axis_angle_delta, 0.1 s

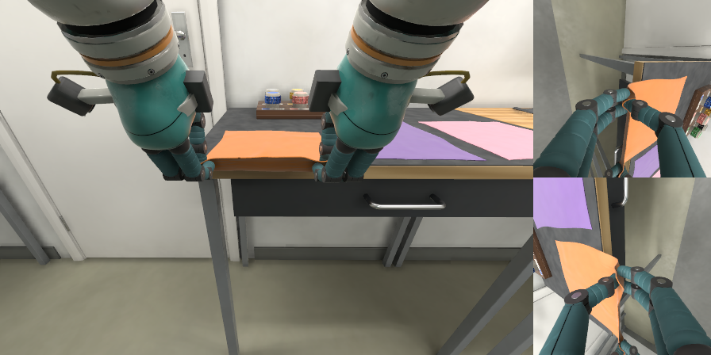R 441 -81 826, 55 3 -84, -84 -2 -55, 0, tips 0 -8 145, 12 2 146, -12 1 145. L 440 89 826, 55 -1 -83, 83 0 55, 0, tips 0 9 144, 12 2 145, -12 2 145. Base. Head 0 29. Camera 188 0 945, 88 0 -48, 0 -100 0

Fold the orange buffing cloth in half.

right position: -1.6 0.0 0.3; rotation: -0.06 1.00 0.00 3.5; gripper: 0.0; thumb: 0.0 2.6 -1.6; index: 0.0 -2.0 -1.1; middle: 0.0 -1.9 -1.1
left position: -1.6 0.1 0.2; rotation: 0.01 1.00 0.07 3.7; gripper: 0.0; thumb: 0.0 -2.4 -1.4; index: 0.0 1.9 -1.2; middle: 0.0 1.8 -1.1
base: 0.0 0.0 0.0
head: -0.1 0.0
